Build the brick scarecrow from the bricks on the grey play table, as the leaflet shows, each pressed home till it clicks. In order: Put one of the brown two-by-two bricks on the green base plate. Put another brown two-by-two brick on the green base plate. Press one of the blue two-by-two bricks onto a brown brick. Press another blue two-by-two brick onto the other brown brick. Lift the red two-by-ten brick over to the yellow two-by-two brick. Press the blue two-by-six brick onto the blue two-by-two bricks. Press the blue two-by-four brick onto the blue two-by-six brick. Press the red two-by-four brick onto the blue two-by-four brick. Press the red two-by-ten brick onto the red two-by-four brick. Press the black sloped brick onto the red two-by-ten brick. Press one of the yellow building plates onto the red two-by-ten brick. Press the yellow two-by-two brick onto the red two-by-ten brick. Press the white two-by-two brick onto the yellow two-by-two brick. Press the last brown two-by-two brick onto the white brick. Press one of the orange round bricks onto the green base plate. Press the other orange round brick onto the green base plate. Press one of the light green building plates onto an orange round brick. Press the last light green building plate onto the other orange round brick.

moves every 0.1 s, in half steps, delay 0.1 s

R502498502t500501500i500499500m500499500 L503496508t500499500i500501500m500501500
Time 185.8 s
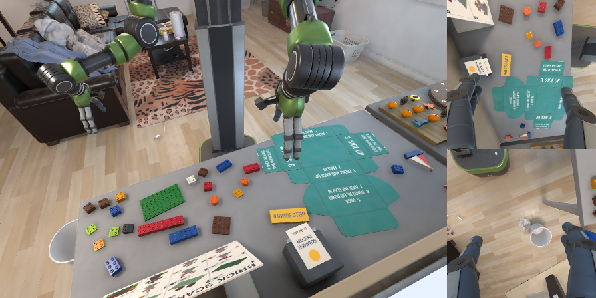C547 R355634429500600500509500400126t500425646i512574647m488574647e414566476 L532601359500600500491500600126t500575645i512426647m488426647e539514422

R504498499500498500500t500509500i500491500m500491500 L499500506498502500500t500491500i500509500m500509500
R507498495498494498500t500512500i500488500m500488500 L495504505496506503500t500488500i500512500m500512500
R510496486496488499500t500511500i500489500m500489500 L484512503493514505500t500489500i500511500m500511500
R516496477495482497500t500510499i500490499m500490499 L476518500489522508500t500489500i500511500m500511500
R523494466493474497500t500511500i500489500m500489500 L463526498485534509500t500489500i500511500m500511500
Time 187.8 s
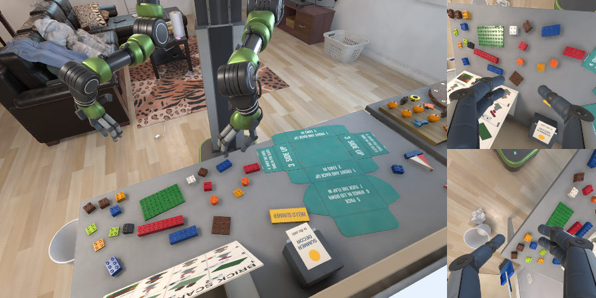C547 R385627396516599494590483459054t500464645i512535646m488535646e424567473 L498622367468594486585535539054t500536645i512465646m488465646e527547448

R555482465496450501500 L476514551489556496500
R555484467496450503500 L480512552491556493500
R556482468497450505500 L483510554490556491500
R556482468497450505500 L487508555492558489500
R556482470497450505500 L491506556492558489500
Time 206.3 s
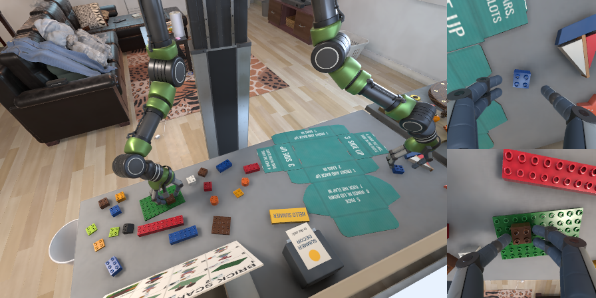C547 R434675359498600498411497454038t500473645i512528646m488528646e444584427 L662672384500600500598500481063t500541645i512461646m488461646e580578429

R407474524500558498500
R382486507500572498500
R371494495500580500500
R368498487500586500500
R368500487502590500500
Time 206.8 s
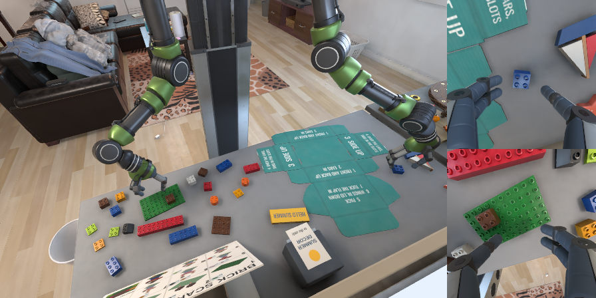C547 R416670362499600499400499494063t500460646i512539646m488539646e446584428 L662672384500600500598500481063t500541645i512461646m488461646e580578429

R368500487502590500500
R370500487500590500500
R370498487500586500500
R374500486500580500500
R387502488500566500500
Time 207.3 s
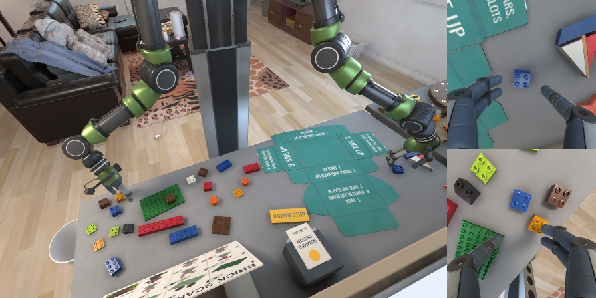C547 R385670358500600500421500561063t500459646i512539646m488539646e434583417 L662672384500600500598500481063t500541645i512461646m488461646e580578429

R405504489500552500500
R432508493498534500500
R457510497498520502500
R480508501
hold
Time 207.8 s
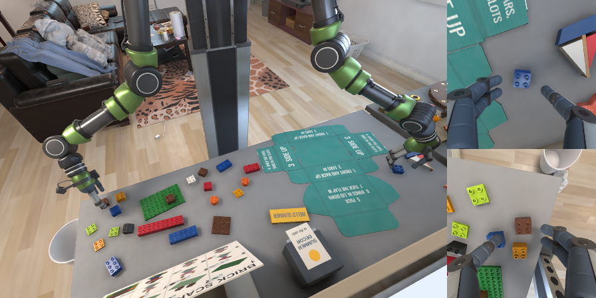C547 R369671356501600500443500582063t500459646i512539646m488539646e426582413 L662672384500600500598500481063t500541645i512461646m488461646e580578429

R498500500500500500500
hold
hold
R500500502
R500502502t500508500i500492500m500492500
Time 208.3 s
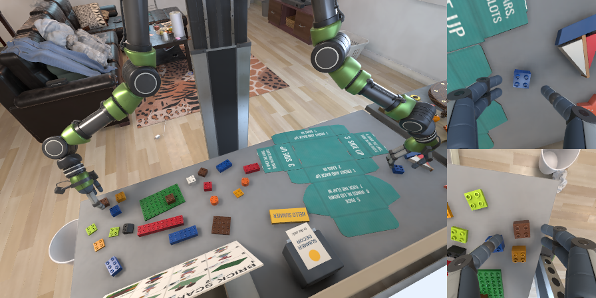C547 R368672356500600500444500583063t500459646i512539646m488539646e425582413 L662672384500600500598500481063t500541645i512461646m488461646e580578429

R500508502t500512500i500488500m500488500
R500518502t500512500i500488500m500488500
R498530502t500512500i500488500m500488500
R498534500t500503500i500498500m500498500
R498528500t500511497i500492498m500492498
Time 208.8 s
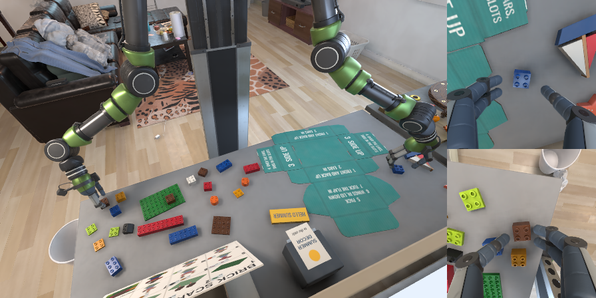C547 R368675356500600500444500583035t500473646i512526647m488526647e424581412 L662672384500600500598500481063t500541645i512461646m488461646e580578429

R498518500t500504500i500495500m500495500
Rt500510497i500492498m500492498
Rt500516494i500487496m500487496
Rt500521491i500484495m500484495
R500502502t500518493i500486496m500486496
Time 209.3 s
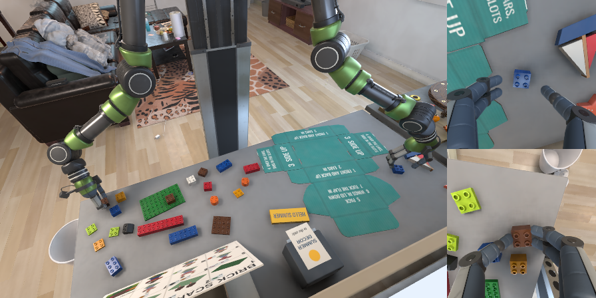C547 R368678356500600500444500583026t500479644i512522646m488522646e422581411 L662672384500600500598500481063t500541645i512461646m488461646e580578429

hold
Rt500516494
hold
R500496502
R500488502i500487496m500487496
R506470501t500515495
R514450500500502500500
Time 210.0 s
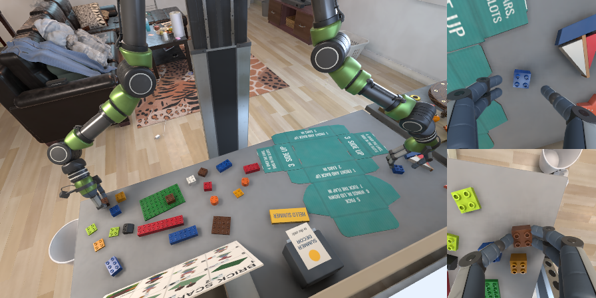C547 R368677356500600500444500583026t500479644i512522646m488522646e423581412 L662672384500600500598500481063t500541645i512461646m488461646e580578429

R538444498500504500500
R570450493
R600470490500506500500
R617488487500506500500
R625502485500508500500
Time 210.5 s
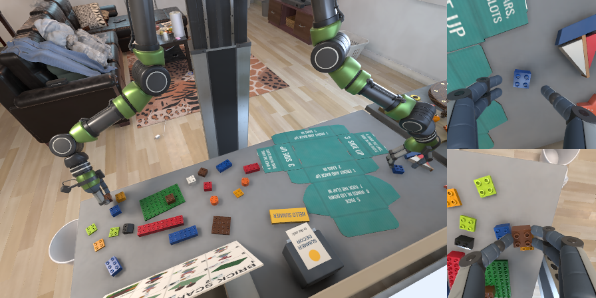C547 R381668354500600501447499585026t500479644i512522646m488522646e438584420 L662672384500600500598500481063t500541645i512461646m488461646e580578429

R625508485498508498500
R625512485498508498500
R623512486498506498500
R615514487498506500500
R600516490
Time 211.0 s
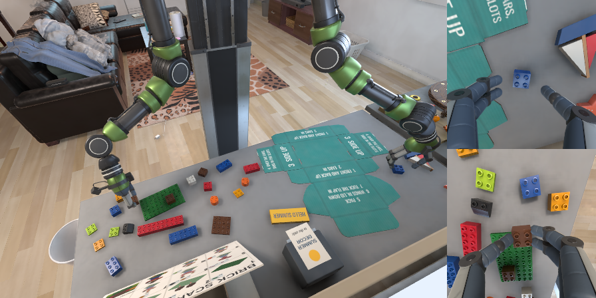C547 R405670352500600500451500587026t500479644i512522646m488522646e447584429 L662672384500600500598500481063t500541645i512461646m488461646e580578429

R574520492
R548520496500502498500
R524518498
hold
hold
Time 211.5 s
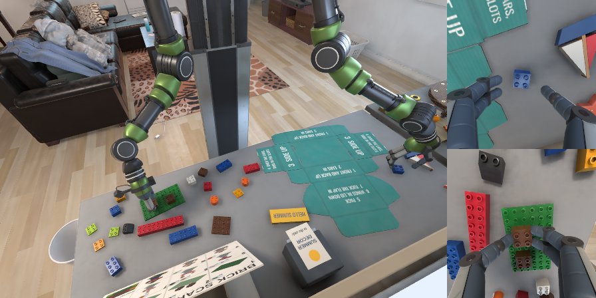C547 R420673350499600500453499588026t500479644i512522646m488522646e449583436 L662672384500600500598500481063t500541645i512461646m488461646e580578429

hold
hold
R498506500502500500500
R498510498504500501500
R498512498
R498510498t500514495
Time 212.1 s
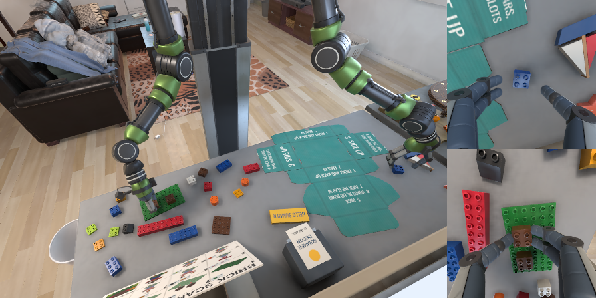C547 R420675350500600501453499588026t500479644i512522646m488522646e448583435 L662672384500600500598500481063t500541645i512461646m488461646e580578429

R498508500
R500506502
R500508502
R500510502
hold
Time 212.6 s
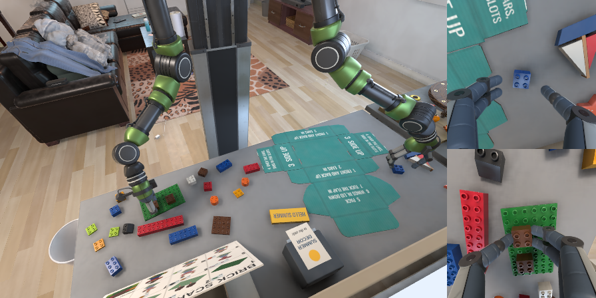C547 R420676350499600502453498588026t500479644i512522646m488522646e448583434 L662672384500600500598500481063t500541645i512461646m488461646e580578429

hold
hold
hold
R498508502
R498510502
R498514502
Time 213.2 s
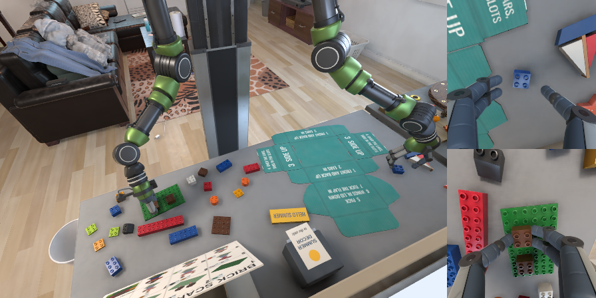C547 R420677350499600502453498588026t500479644i512522646m488522646e448584433 L662672384500600500598500481063t500541645i512461646m488461646e580578429

R498516502
hold
Rt500515496i500486496m500485496
R498510502t500517494m500486496
R498504502
hold
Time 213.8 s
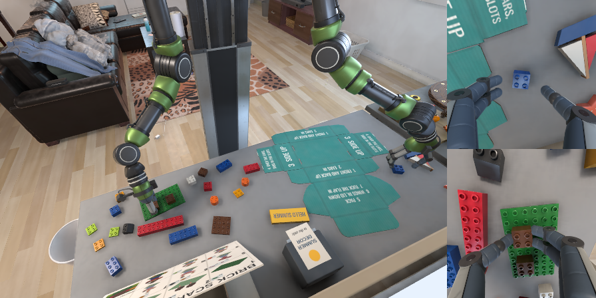C547 R420677349499600502453498588026t500480644i512522645m488523645e448584433 L662672384500600500598500481063t500541645i512461646m488461646e580578429

hold
hold
hold
R498502502t500509497i500493498m500493498 L498504502t500492500i500508500m500508500
Rt500501500i500499500m500499500 L498510502t500488500i500512500m500512500
Rt500499500i500501500m500501500 L499524504498502500500t500488500i500512500m500512500
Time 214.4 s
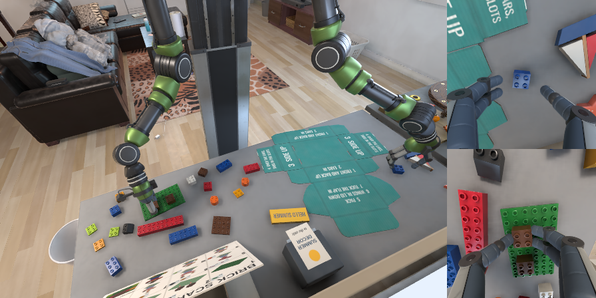C547 R420677349499600502453498588027t500479644i512523646m488523646e448584433 L662673384500600500598500480053t500535645i512466646m488466646e580578429

R498500502t500497500i500503500m500503500 L499532504t500488500i500512500m500512500
R500494502t500496500i500504500m500504500 L499532506500504500500i500507500m500507500
R502486502500498500500t500490500i500508500m500508500 L499526504t500494499i500505499m500505499
R509470503500492500500t500483501i500514501m500514501 Lt500498500i500502500m500502500
R515460504500484500500 L498506502t500496499i500503499m500503499
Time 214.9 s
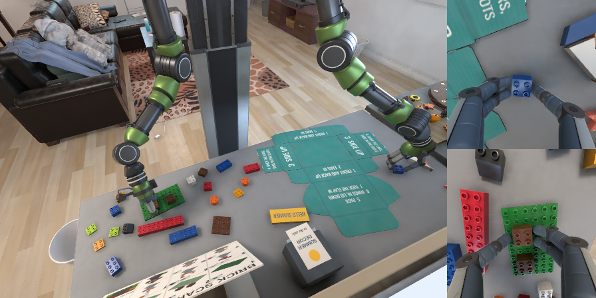C547 R421675349499600502452498588045t500469644i512531646m488531646e448583434 L662679385500600500598500479030t500524645i512477646m488477646e584576427

R523452502500474500500t500490501 Lt500487495i500511497m500511497
R529452501498466498500i500504500m500504500 Lt500477491i500518494m500518494
R533454501498460498500 Lt500476490i500519494m500519494
R535458502500458498500
R537460502500456498500 Lt500478491
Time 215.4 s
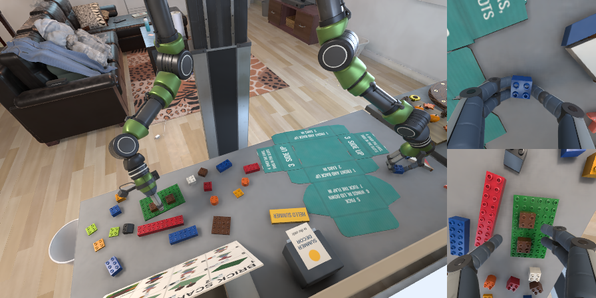C547 R426666350499600501435498576063t500460645i512539647m488540647e449583437 L662679385500600500598500479026t500521644i512478646m488478646e584576427

R539462504500456498500 L498496502t500479492
R539462504500456498500 L498490502t500480492
R539462504500458498500 L492478503
R535464502500464498500 L472464503498504500500i500518494m500517494
R531468501500470498500 L446454503498508500500t500481492i500517494
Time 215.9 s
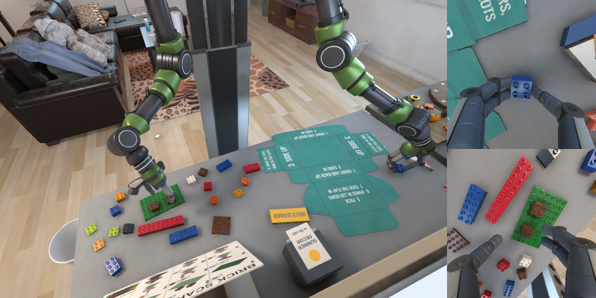C547 R435658350499600500414499551063t500460645i512540647m488540647e448583439 L662677385500600500598500479026t500521644i512478646m488478646e583576427

R525476502500478498500 L413458502500512498500
R516484501500484498500 L387466504500518498500t500481493
R508490501 L369478505500520500500
L363482504500524500500
L361486505500526502500
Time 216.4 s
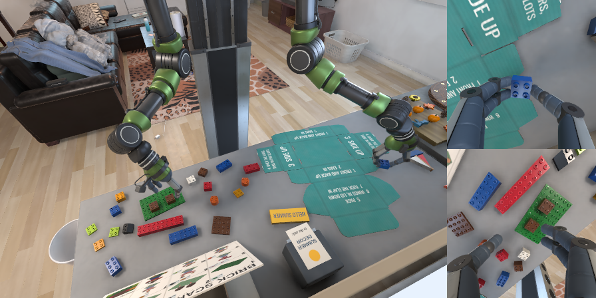C547 R439653350500600500408500539063t500460645i512540647m488540647e447583439 L642670385501600500595499468026t500521644i512478646m488478646e563583438

L361486505500526502500
L363486504500526502500
L363486504498528500500
L363486504498528500500
L361486507498530500500
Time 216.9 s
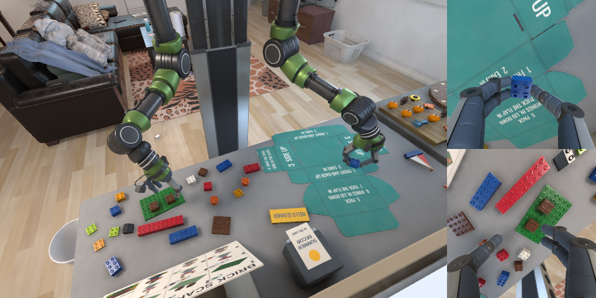C547 R439653350500600500408500539063t500460645i512540647m488540647e447583439 L613667385501600500587499450026t500521644i512478646m488478646e545584454

L363486504500530502500
L363486506500530502500
L363488504500530502500
L363488504498530502500
L363488504498530502500
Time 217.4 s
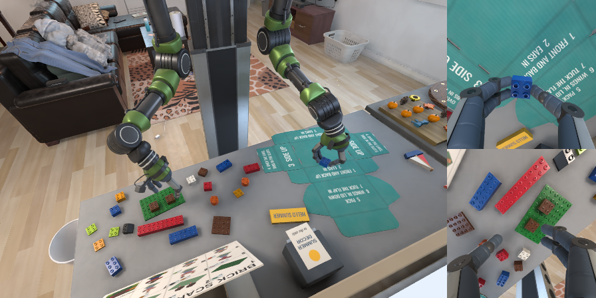C547 R439653350500600500408500539063t500460645i512540647m488540647e447583439 L583664385501600500574499432026t500521644i512478646m488478646e540580472

L363486504498528502500
L363486504500528502500
L363486502500528502500
L361488505500528502500
L361488503500526502500
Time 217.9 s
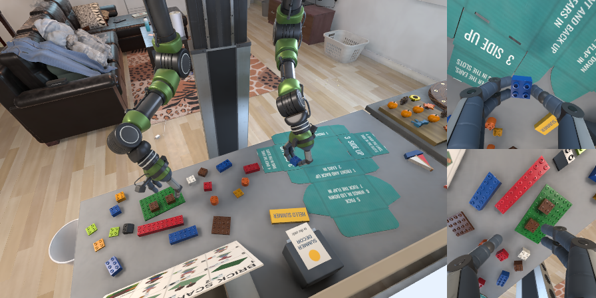C547 R439653350500600500408500539063t500460645i512540647m488540647e447583439 L554661386501600500558499418026t500521644i512478646m488478646e554578481

L361488503500524502500
L365486502500522502500
L375488502500520502500
L393490504500516502500t500482493
L419492503500512502500
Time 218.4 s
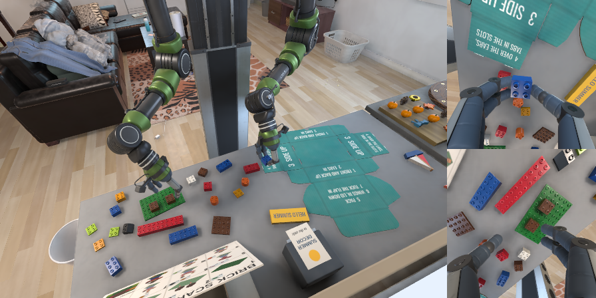C547 R439653350500600500408500539063t500460645i512540647m488540647e447583439 L527658386501600499543499410026t500521644i512478646m488478646e567580471

L446494503
L472496501
L488498500
L496500501
hold
